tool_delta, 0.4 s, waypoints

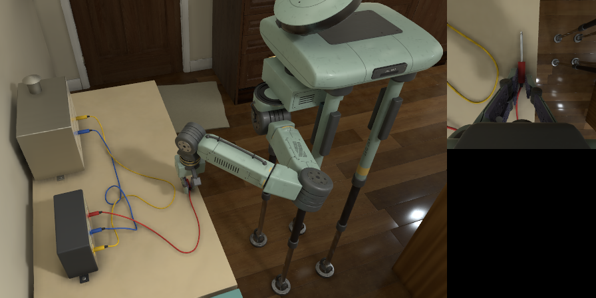R -82 978 854, -6 99 15, 95 0 32, 13. Base. Camera 1859, 2 69 72, 100 -3 0

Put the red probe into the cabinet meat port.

R524490442503500481487 B500500500
